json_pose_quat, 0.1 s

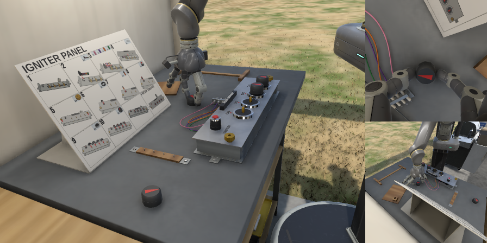R 578 -171 28, 0 -1 -100, 51 -86 1, 44, tips 0 -35 176, 30 125 157, 0 32 178, -30 125 157. Base. Camera 538 795 428, 8 -89 -46, -100 -5 -8
{"arm": {"position": [0.578, -0.171, 0.028], "rotation": [0.007, 0.964, 0.266, 0.001], "gripper": 0.044, "thumb": [0.000, -0.035, 0.176], "index": [0.030, 0.125, 0.157], "middle": [0.000, 0.032, 0.178], "ring": [-0.030, 0.125, 0.157]}, "base": [0.000, 0.000, 0.000]}

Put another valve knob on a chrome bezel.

{"arm": {"gripper": 0.023, "thumb": [0.000, -0.031, 0.175], "index": [0.030, 0.124, 0.157], "middle": [0.000, 0.026, 0.176]}}
